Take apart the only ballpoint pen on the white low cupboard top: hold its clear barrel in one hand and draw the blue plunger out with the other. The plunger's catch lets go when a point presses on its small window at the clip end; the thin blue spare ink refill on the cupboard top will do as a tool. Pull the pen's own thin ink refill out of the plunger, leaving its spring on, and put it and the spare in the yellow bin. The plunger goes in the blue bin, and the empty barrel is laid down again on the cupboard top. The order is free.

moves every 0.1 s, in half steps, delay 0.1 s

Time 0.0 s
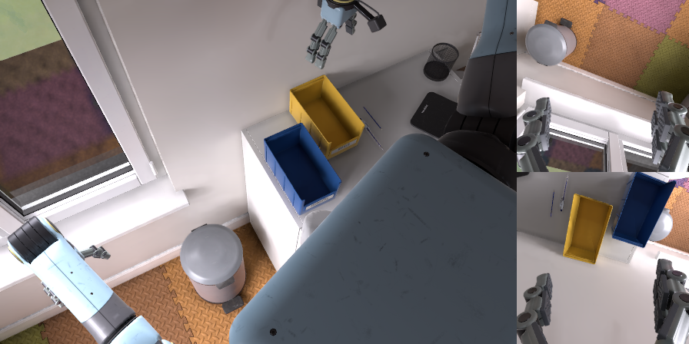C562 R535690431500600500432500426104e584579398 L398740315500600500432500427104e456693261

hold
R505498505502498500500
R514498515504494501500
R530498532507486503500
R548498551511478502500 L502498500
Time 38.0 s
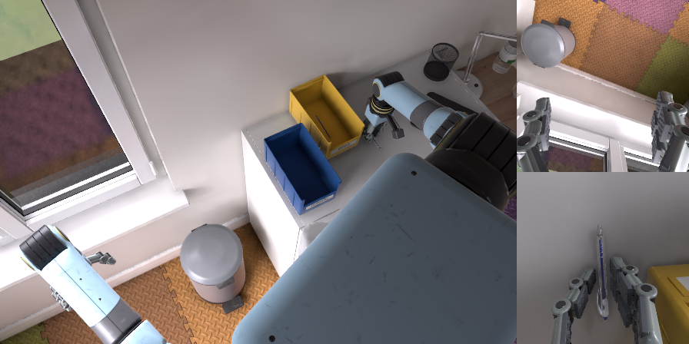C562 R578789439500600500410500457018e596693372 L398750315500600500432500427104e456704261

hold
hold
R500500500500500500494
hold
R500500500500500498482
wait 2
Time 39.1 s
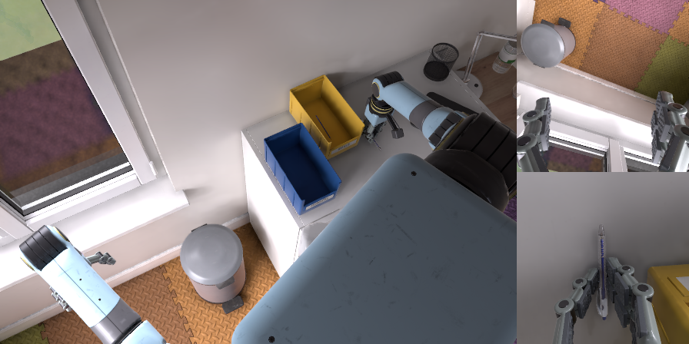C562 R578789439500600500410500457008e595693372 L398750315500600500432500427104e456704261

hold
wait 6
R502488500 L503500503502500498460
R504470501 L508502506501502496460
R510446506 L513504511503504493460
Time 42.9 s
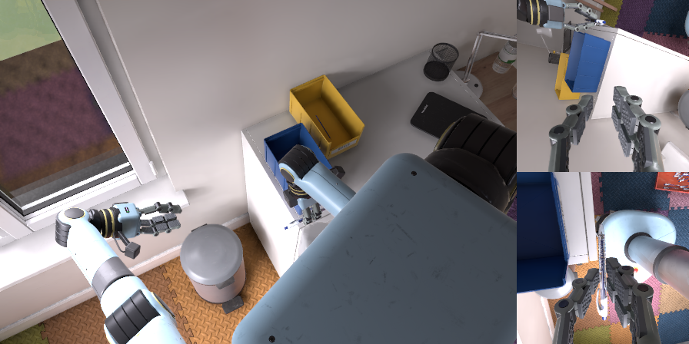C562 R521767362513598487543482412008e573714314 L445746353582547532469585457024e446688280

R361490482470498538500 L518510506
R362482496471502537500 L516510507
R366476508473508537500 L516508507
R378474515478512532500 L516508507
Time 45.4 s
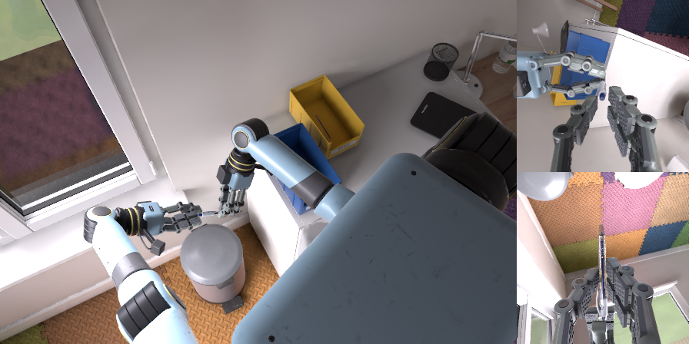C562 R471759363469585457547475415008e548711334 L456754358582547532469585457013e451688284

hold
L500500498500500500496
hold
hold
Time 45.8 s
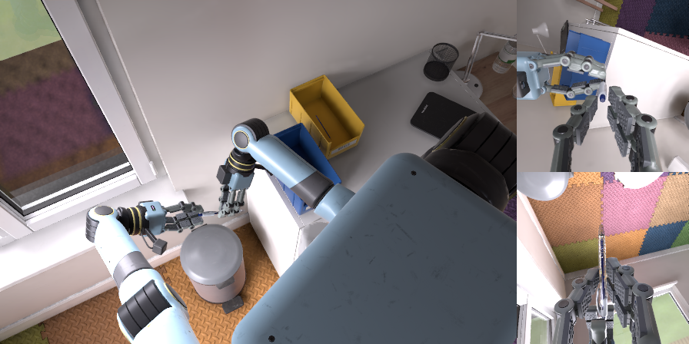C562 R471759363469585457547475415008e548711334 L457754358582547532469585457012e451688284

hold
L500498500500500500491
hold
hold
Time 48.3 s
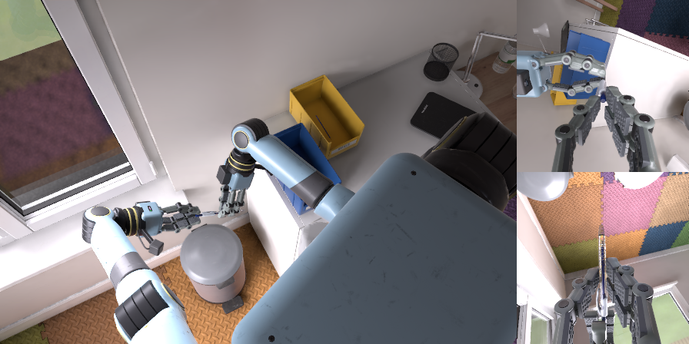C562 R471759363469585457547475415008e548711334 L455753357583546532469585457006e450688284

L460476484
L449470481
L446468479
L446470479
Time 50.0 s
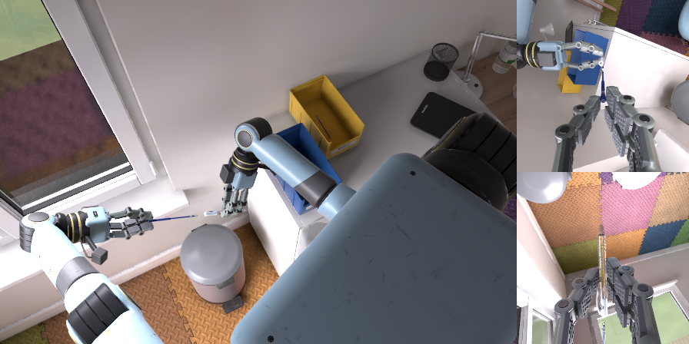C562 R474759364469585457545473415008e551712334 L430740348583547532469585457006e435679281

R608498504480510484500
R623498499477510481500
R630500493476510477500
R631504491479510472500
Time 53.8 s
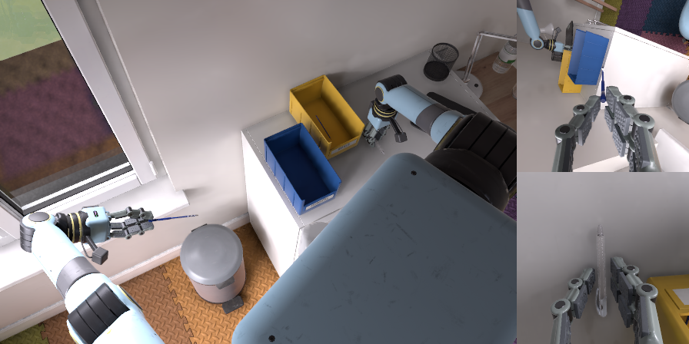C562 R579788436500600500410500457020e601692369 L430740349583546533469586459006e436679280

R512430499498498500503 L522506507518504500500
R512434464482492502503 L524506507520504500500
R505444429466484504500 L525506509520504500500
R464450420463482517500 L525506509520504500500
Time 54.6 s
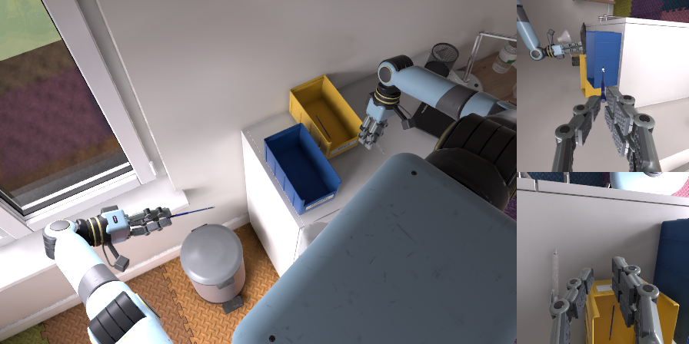C562 R567765417485595472418472449023e615682370 L440743352585535540468594486006e441686279

R373454465482516539500 L524506507521500501500
R371454465480524537500 L524506507520500500500
R374456467477532534500 L524504507520500500500
R378464468474542530500 L522504507521500501500
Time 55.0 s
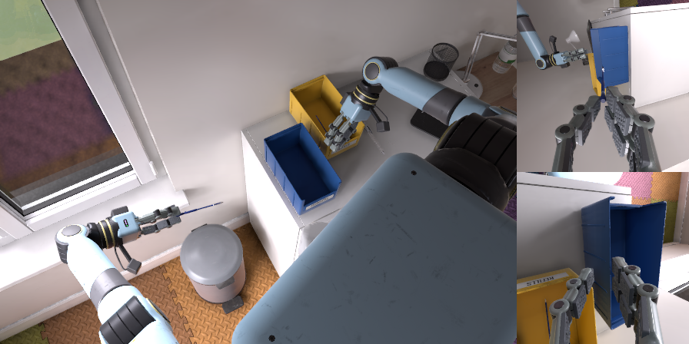C562 R540755409457582463425445463023e611686369 L445744354585529545467594501006e445689278

R386472466469546525500 L522504507521500501500
R398480464464548520500 L524504507521500501500
R406488458461546517500 L524504507521498501500
R414494448456544516500 L522502507521498501500
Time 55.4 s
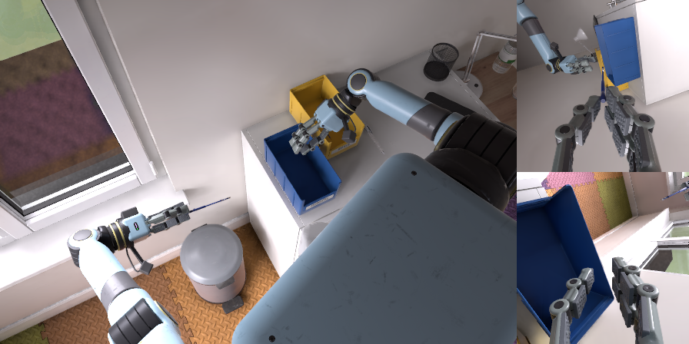C562 R516749402432564464431427501023e606693363 L450745356584522549466593516006e448692277

R418494438452540515500 L522504505521498501500
R423492429452536515500 L522504505521498503500
R426490426454530514500 L520502506521496503500
R438492436463520510500 L522500505521496501500
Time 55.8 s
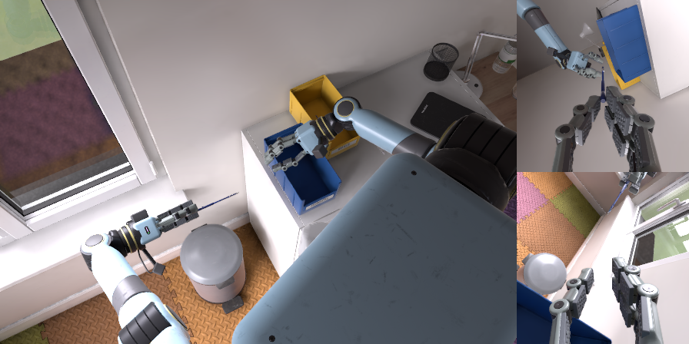C562 R498747389416544468446429545023e600702351 L455746357583516553464588530006e452694276

R448496450477512507500 L522502505521496501500
R451500464488506503500 L520502508519496504500
R455502471494504501500 L520502506519496504500
R460502476 L515502503517496502500
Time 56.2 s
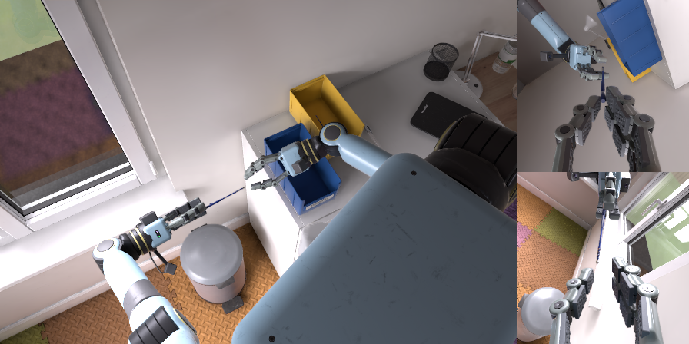C562 R486747378411533470455437563023e593709340 L460746359581509557462582542006e455697275

R469504480 L511500502511496502500
R483502489 L506500501504498501500
hold
hold
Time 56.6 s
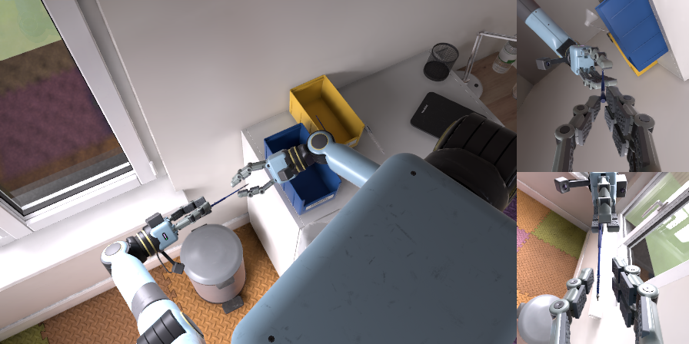C562 R480747374410533470456437564023e587711336 L462746359580505560459578548006e458698274

hold
R498500492500500500494
R497500486500500500489
R493502487
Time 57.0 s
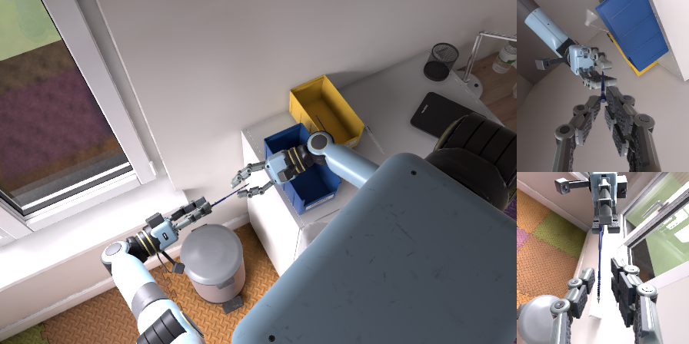C562 R479747373410533470456437564016e587711336 L462746359580505560459578548006e457698274

R492504492
R493502495
R498500498
hold
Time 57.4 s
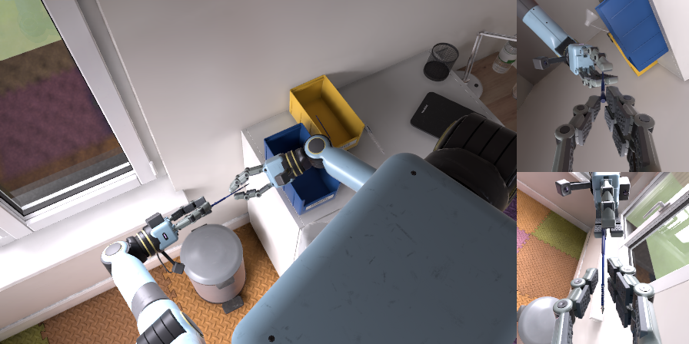C562 R478748371410533470456437564012e586712334 L462746359580505560459578548006e457698274

R500500500500500500497
hold
hold
hold
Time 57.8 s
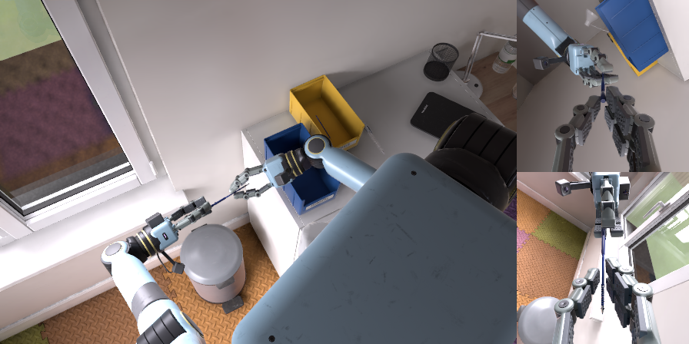C562 R478748371410533470456437564008e585712334 L462746359580505560459578548006e457698274

R502498500500500500492
hold
hold
hold
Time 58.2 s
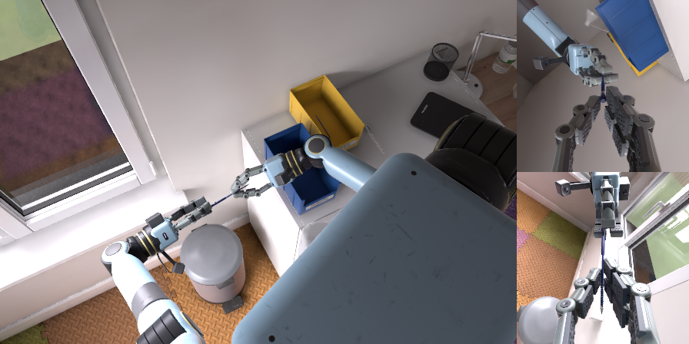C562 R478748371410533470456437564002e586712334 L462746359580505560459578548006e457698274

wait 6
R502500500
R505500503
R507500505
R507500505
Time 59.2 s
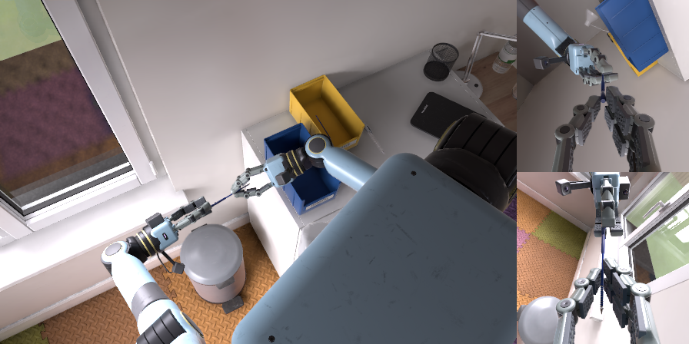C562 R479748372410533470456437564002e586711334 L462746359580505560459578548006e457698274

R507500505
R507500505
R507500503
hold
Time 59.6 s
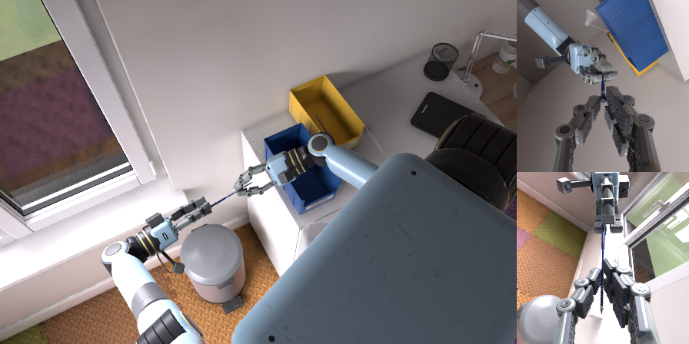C562 R480748373410533470456437564002e587711335 L462746359580505560459578548006e457698274

hold
hold
R510500506
R520500514
R526502517
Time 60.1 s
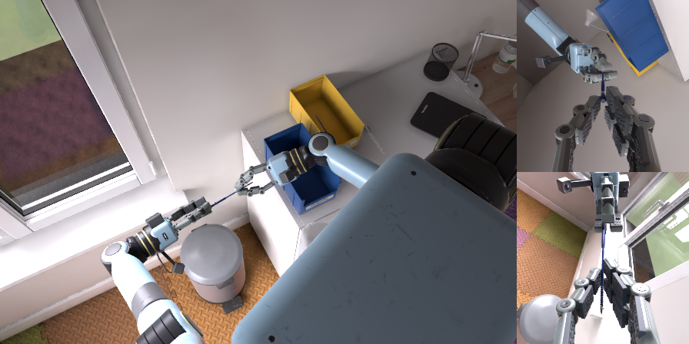C562 R481748373410533470456437564002e588711336 L462746359580505560459578548006e457698274

R527502519502498500500
R526502525510494498500
R524502534520488496500
R523504546533480491500
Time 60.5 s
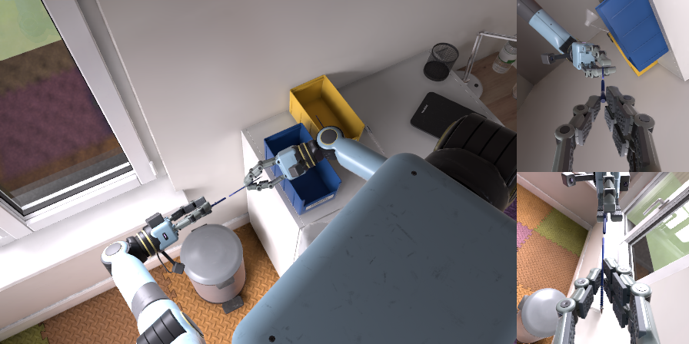C562 R487749378411534470454436561002e592709340 L462746359580505560459578548006e457698274

R523504558546472486500
R528500570551468480500
R534496578550468478500
R540492587550470478500
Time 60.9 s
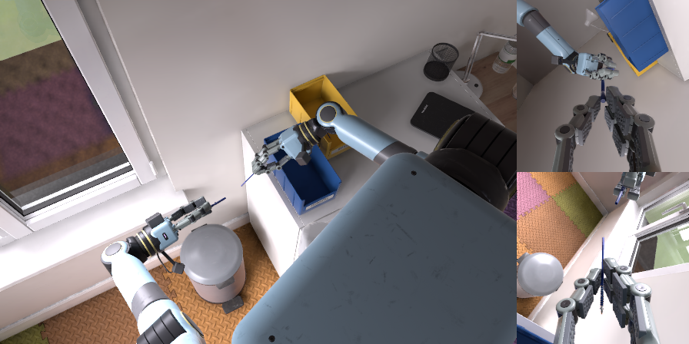C562 R492749390422553467439427529002e592705352 L462746359580505560459578548006e457698274

R546488594550470476500
R556484602549472473500
R565480606546474467500
R579484603543476462500
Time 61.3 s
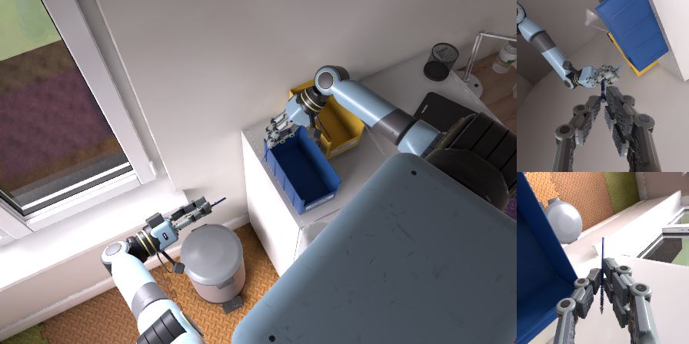C562 R502747410440576476424436487002e591699365 L462746359580505560459578548006e457698274

R594490598538478459500
R607500585529482457500
R615506573522486454500
R611508555515490456500
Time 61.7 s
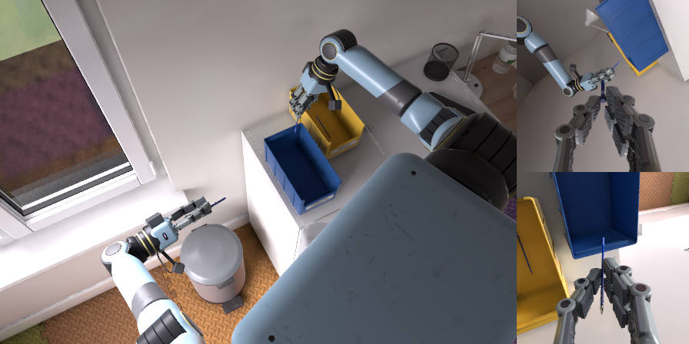C562 R522745432468594492414468460002e591692375 L462746359580505560459578548006e457698274

R599506541510494461500
R574506526506496470500
R546504514504498481500
R521504503
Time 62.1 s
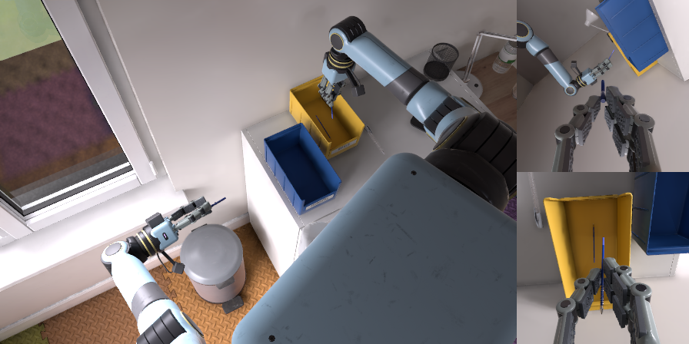C562 R543746442496600499411496454002e593689378 L462746359580505560459578548006e457698274

R506502499501500496500
hold
R500500498500500500500
hold
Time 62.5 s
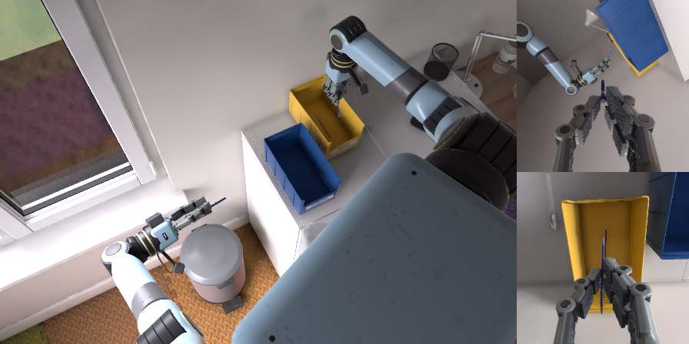C562 R545747442501600500412501453002e592689378 L462746359580505560459578548006e457698274

R500502500
R500514500
R500530498
R500554498
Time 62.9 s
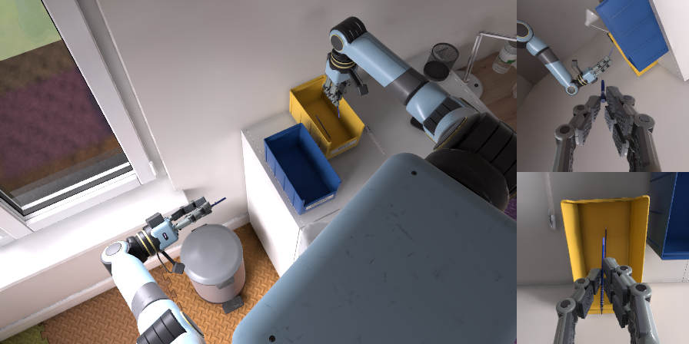C562 R545748443500600500411500453002e592689378 L462746359580505560459578548006e457698274

R500574498
R500584498
R500582498
R501568496
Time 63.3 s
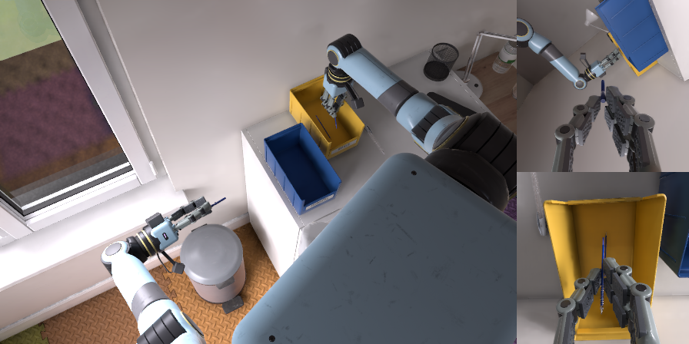C562 R545763443500600499411500454002e586693375 L462746359580505560459578548006e458698274

R502550498
R500536498
R500526498500500500512
R500514500
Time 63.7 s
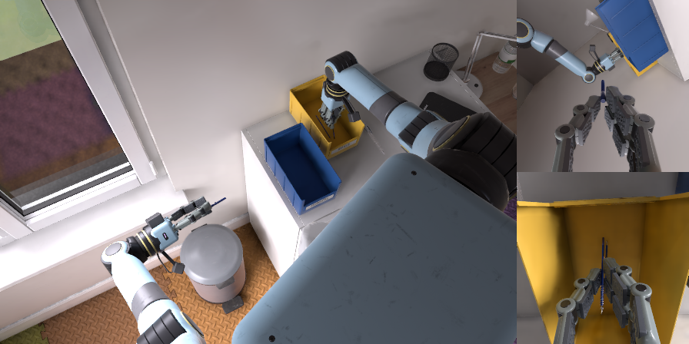C562 R545775442500600500411500454002e580696374 L462746359580505560459578548006e458698274

hold
hold
hold
hold
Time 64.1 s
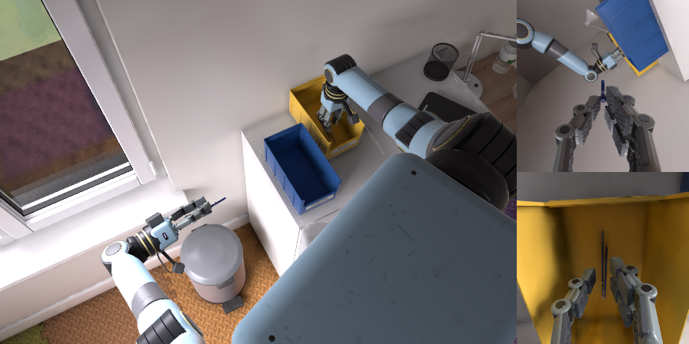C562 R545777442500600500411500454018e579696374 L462746359580505560459578548006e457698274

hold
hold
hold
hold
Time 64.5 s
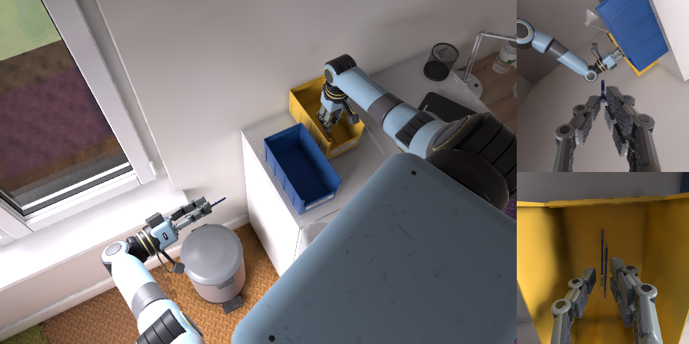C562 R545777442500600500411500454018e579696374 L462746359580505560459578548006e457698274

R500484500 L500498500502500500500
R500466500 L498498502502498500500
R500442500 L497498503502496502500
R500424498498500500504 L497500503504496501500
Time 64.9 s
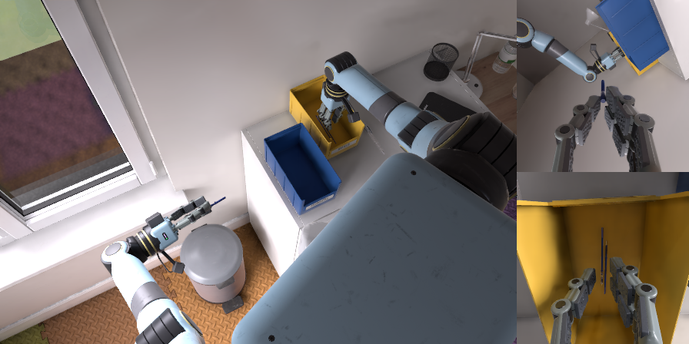C562 R545774442500600500411500454018e581696374 L462746360580504560459577549006e457698274

R489416486493504504500 L495500505504494501500
R470424468484510510500 L493498506505494503500
R447450438471520517500 L493498506505494503500
R425476412458524522500 L493498506507492503500
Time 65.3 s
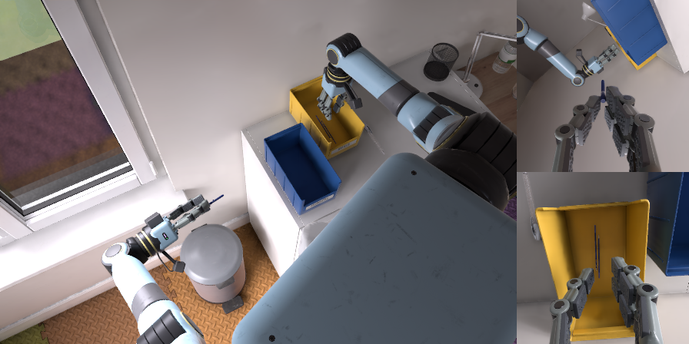C562 R542757439497600495410495457022e588692376 L461746361577503563456575549006e458698274

R414490400452522525500 L494500508507492503500
R410490399451520527500 L493500506507492503500
R410490399454516531500 L491500506505494503500
R408492400456512534500 L493500506505494503500
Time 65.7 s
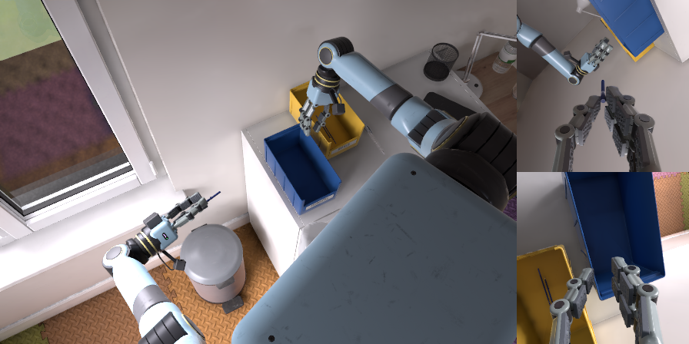C562 R525753419477591466408468477022e585695374 L459746362573502568452572550006e458699273

R403494405459512538500 L494498508507492503500
R398492412464514539500 L493498506507492503500
R391492424470520538500 L491498506505492503500
R385490434475524536500 L491500506505492503500
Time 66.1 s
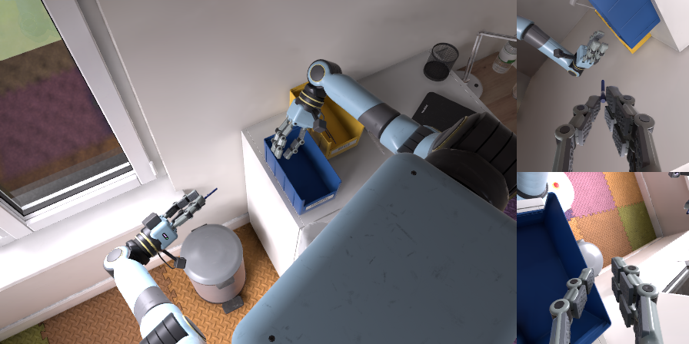C562 R505752399452568445419441498022e580701367 L458746364570500572448569551006e458699273

R379484445479528533500 L491500506507492503500
R381478455480530531500 L491500506507494503500
R394474465483528526500 L491500506505494503500
R411474469484524522500 L493500506505492503500
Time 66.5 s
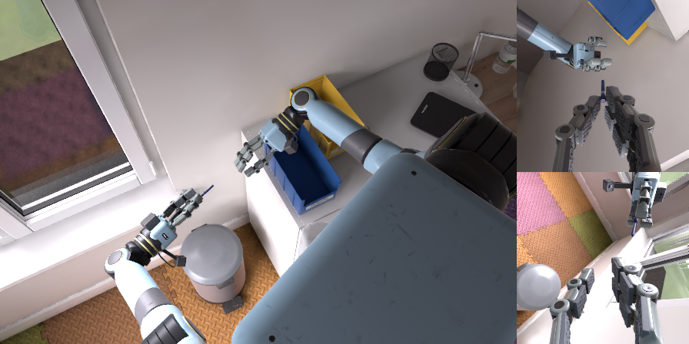C562 R480749387428544447438425523022e571707357 L456746365566498575444565551006e458699273

R433482468489516515500 L495500505505494503500
R452494468495508507500 L495498505503496503500
R465502471498504502500 L495498503502496502500
R474504477 L498500500
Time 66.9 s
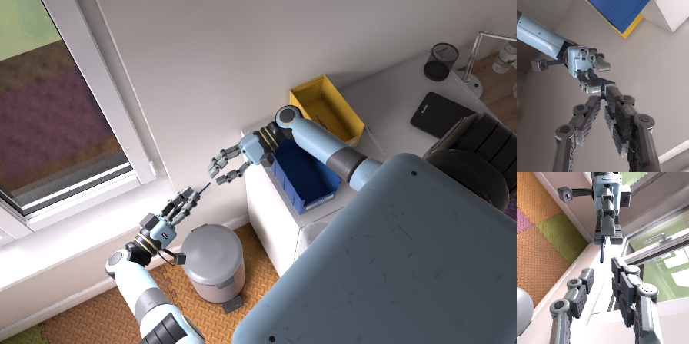C562 R465745380418532453449422536022e565710349 L454746367563498578440562550006e458699273

R487502487
hold
hold
hold
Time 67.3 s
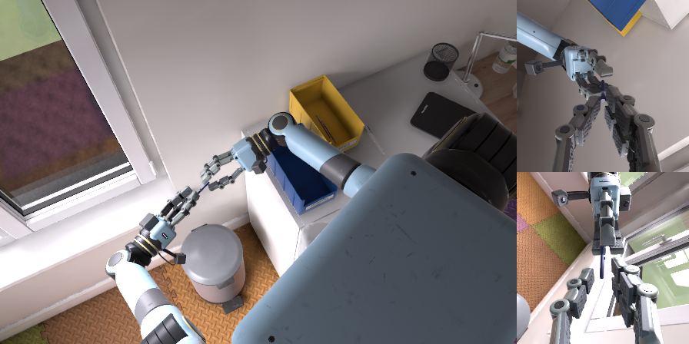C562 R461746377417532454450421536022e562711347 L454746367562497579439562550006e458699273

hold
R497500495500500500490
R493500489
R491502488
R490502490
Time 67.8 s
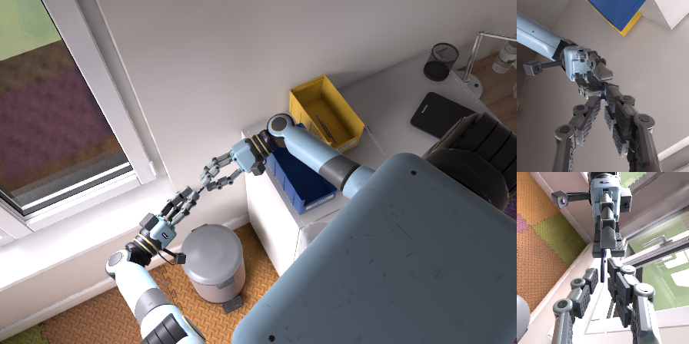C562 R460746376417532454450422536012e562711346 L454746367562497579439562550006e458699273

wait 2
R502500500500500500497
hold
R500500500500500500488
hold
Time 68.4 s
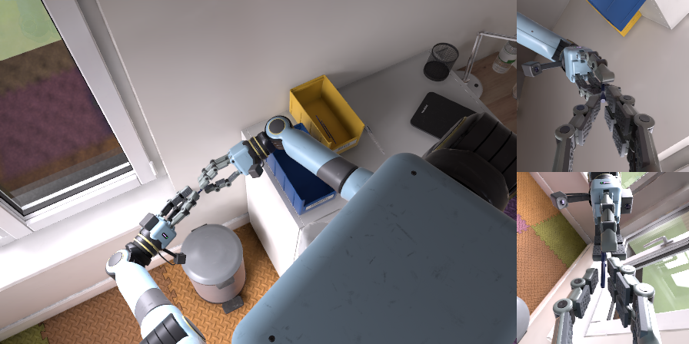C562 R459746375417532454450422536012e561711345 L454746367562497579439562550006e458699273

hold
hold
hold
hold
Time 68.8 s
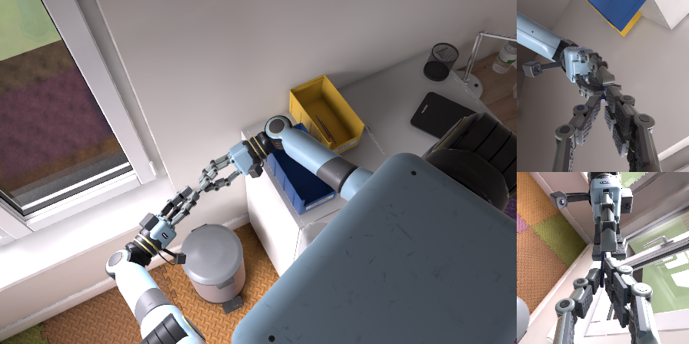C562 R459746375417532454450422536004e561711345 L454746367562497579439562550006e458699273

hold
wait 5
L500500500500500500518
hold
hold
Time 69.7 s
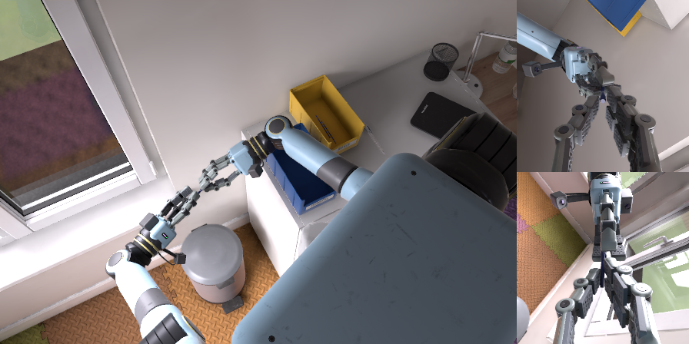C562 R459746375417532454450422536004e561711345 L454746367562497579439562550015e458699273

hold
hold
hold
R505498505 L496498493
R513498513 L488498482
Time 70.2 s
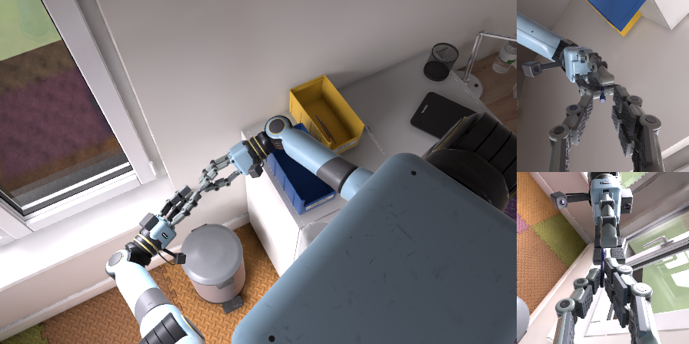C562 R459746375417532454450422536004e561711345 L454746367562497579439562550025e458699273

R527502521506496499500 L476500468
R542506521517488492500 L465500455
R553510519528482486500 L465502453
R564516510536476478500 L473500461
